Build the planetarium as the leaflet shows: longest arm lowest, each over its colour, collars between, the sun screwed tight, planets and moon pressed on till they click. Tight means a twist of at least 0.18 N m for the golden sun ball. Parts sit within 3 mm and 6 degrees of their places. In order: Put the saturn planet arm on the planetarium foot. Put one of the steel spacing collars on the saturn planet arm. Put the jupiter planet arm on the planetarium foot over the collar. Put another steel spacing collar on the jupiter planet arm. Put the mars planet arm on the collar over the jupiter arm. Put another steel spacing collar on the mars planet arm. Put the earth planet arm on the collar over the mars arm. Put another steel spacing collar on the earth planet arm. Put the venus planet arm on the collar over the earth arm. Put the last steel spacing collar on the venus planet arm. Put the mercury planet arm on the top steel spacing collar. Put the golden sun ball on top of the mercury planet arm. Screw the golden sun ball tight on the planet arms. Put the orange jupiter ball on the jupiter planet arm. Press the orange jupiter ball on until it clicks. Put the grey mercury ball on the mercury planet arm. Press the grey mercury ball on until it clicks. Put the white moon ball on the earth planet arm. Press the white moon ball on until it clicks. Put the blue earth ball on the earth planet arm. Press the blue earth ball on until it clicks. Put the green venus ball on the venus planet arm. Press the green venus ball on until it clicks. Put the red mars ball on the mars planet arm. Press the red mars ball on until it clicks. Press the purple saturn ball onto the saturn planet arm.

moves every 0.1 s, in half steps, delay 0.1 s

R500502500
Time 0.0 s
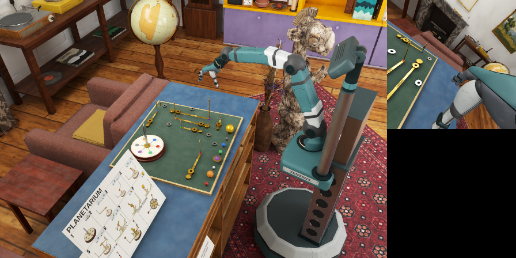C541 R512765651500600500419500559096t515488623i521606624m504606625e609703585

R500498500
R500490500e500488500
R500478500e500474500
R500466500e500460500
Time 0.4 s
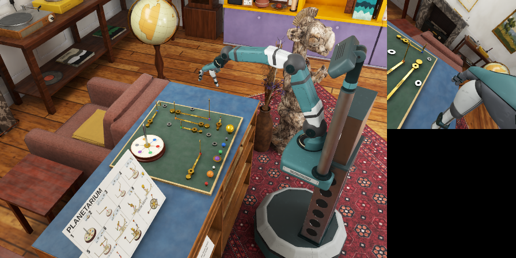C541 R512762651500600500419500559096t515488623i521606624m504606625e609700585

R500458500e502456500
R500448500e502454498
R500448500e502456498
R500454500e502456498
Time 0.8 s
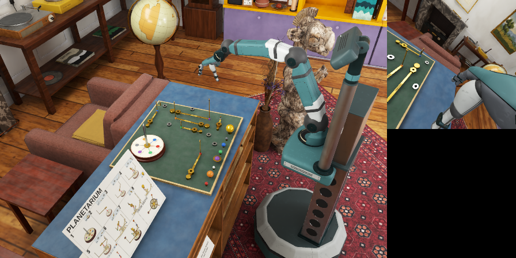C541 R512751651500600500419500559096t515488623i521606624m504606625e609691585

R500460500e500456500
R502460500e502456500
R502462500e502456500
R500462500e500456500
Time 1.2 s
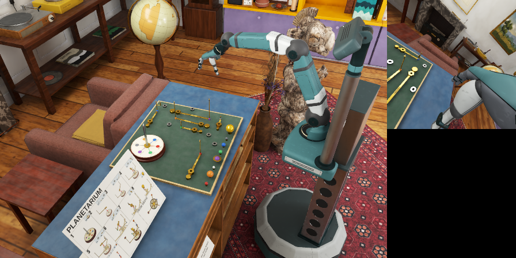C541 R512743651500600500419500559096t515488623i521606624m504606625e609684585

R500460500e500456500
R500458500e500456500
R500458500e502456498
R500458500e500456500
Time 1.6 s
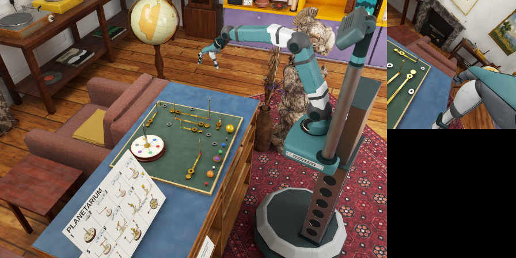C541 R512733651500600500419500559096t515488623i521606624m504606625e609673585

R500458500e500456500
R500458500e500456500
R500460500e500456500
R500462500e500456500
